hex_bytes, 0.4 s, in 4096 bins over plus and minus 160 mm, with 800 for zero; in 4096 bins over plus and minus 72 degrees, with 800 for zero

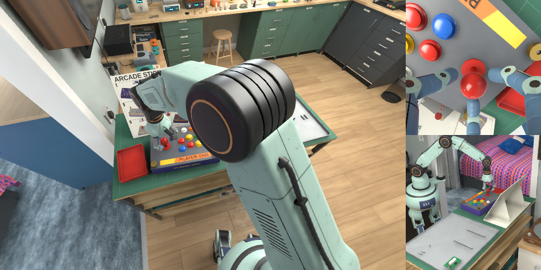R -167 565 356, -1 100 0, -95 -1 -31, 45, tips 0 -30 146, 26 15 147, -26 15 146. Base. Camera 673, 0 83 56, 100 0 0

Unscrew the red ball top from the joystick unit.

8008008007FC807DBAAEC800800800800800800800800800800800800
